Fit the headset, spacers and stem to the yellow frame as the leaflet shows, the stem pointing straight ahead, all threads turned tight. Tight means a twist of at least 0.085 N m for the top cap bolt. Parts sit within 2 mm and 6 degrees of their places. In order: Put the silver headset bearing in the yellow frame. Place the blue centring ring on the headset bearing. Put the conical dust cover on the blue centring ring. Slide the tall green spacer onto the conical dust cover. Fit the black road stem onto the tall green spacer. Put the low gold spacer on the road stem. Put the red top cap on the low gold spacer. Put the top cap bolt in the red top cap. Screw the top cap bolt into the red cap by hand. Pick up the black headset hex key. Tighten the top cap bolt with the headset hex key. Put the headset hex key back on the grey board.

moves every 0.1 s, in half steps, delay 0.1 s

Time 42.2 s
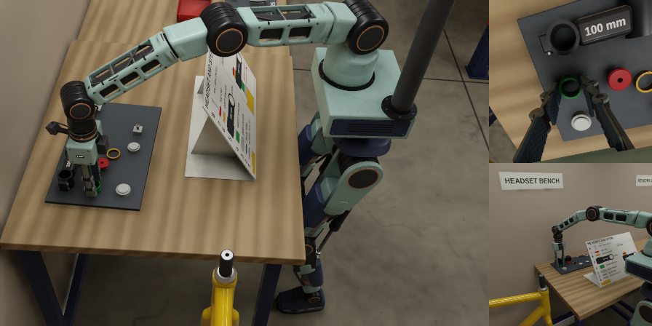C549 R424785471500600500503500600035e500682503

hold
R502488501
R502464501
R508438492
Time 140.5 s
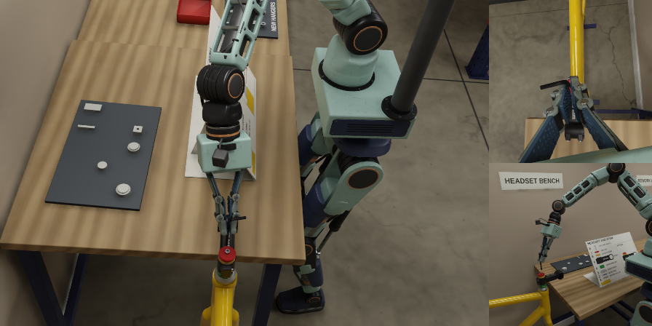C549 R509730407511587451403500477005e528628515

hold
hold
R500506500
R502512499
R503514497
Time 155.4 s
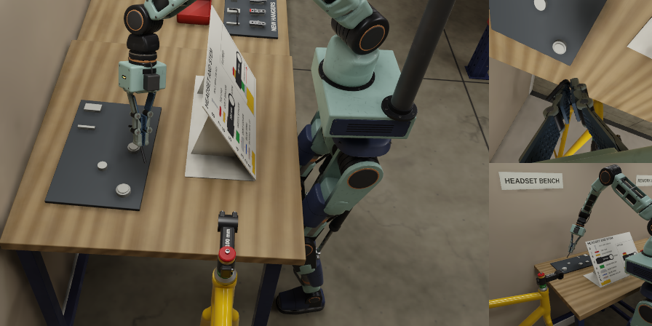C549 R453751484498588453580530552004e523633511

R441536577475532485500e434564558
R440536581475532485500
R440534579475532487500
R441534577475532487500
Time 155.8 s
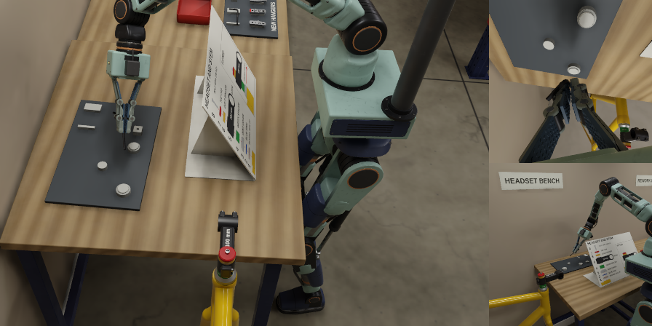C549 R440759501495579438593526526004e508647524

R441536579475534487500
R440538581473534486500
R440536579473534486500
R440536579475532485500
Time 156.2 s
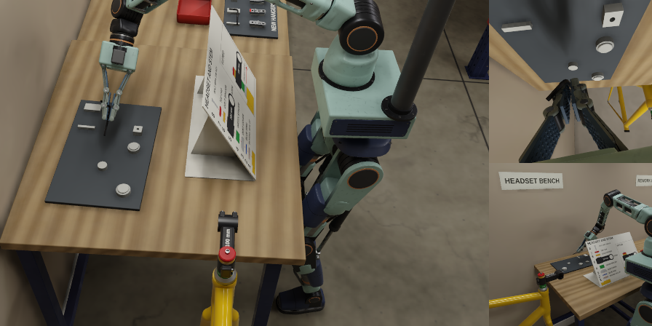C549 R427767518487566426598517498004e499665542

R444538574477532485500
R450542567477532487500
R464544548483522493500
R477548529493512496500
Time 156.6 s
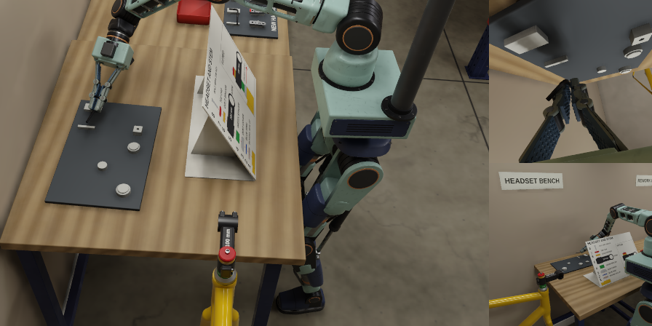C549 R416774532478556420597505476004e496687559

R486546513
R495540505500502500500
R498524501
hold
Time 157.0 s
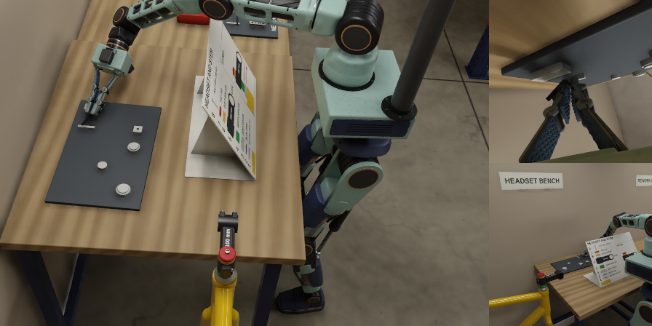C549 R412785538473551419595500469004e498701563

hold
hold
R500500500500500500514
hold
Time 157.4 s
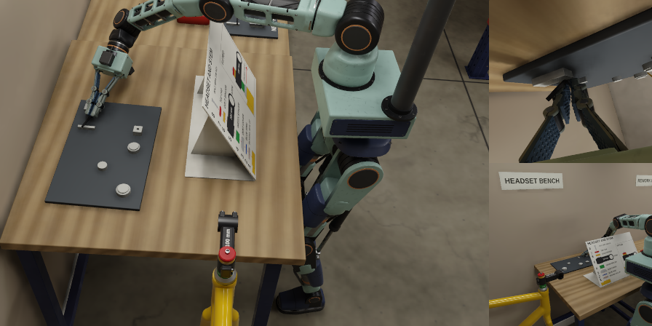C549 R412786538473551419595500468004e498702563

hold
hold
R502490501
R501472502
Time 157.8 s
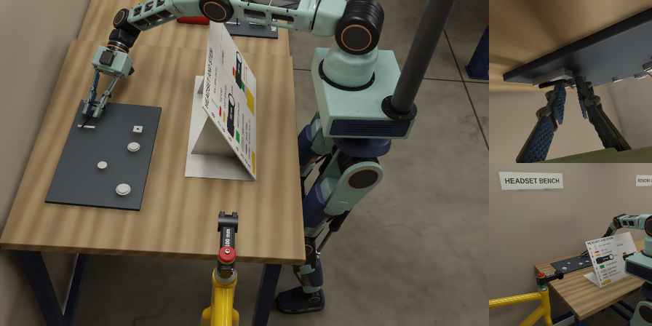C549 R412786538473551419595500468020e498702563

R501450502e494452490
R501438502e498440485
R501430502
R501422502
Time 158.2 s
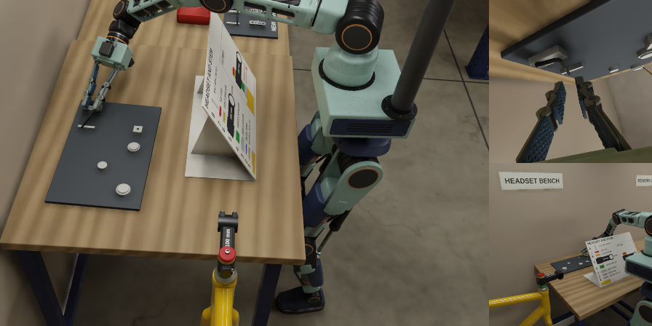C549 R412777539472551419595500468020e497693562

R502430501
R502448501
R500470500
R499486502
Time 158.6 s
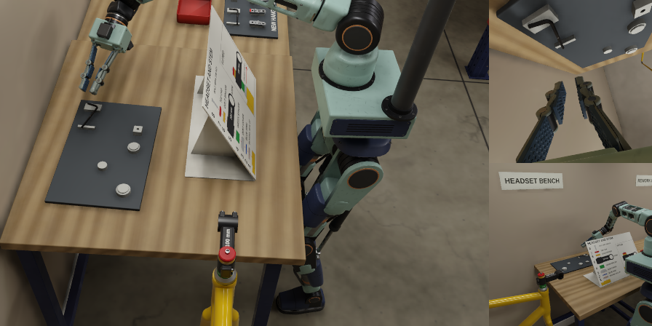C549 R412762539472551419595500468020e498680560

hold
R500500500
hold
hold
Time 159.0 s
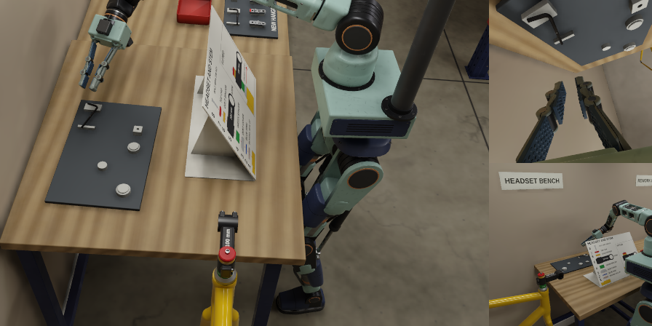C549 R412760539473551419595500468020e498679560

hold
hold
hold
hold
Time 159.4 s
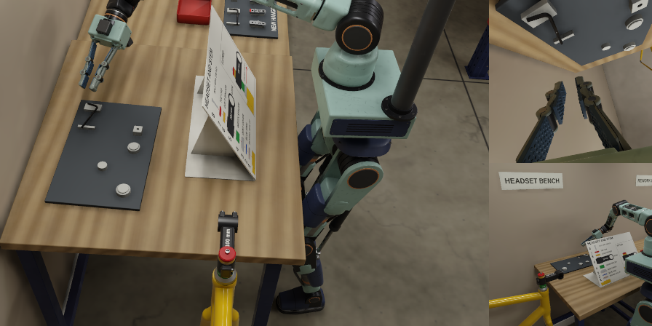C549 R412760539473551419595500468020e498679560

hold
hold
hold
hold
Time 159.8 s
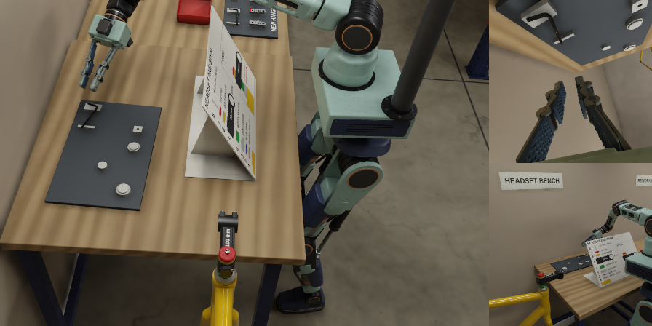C549 R412760539473551419595500468020e498679560

done
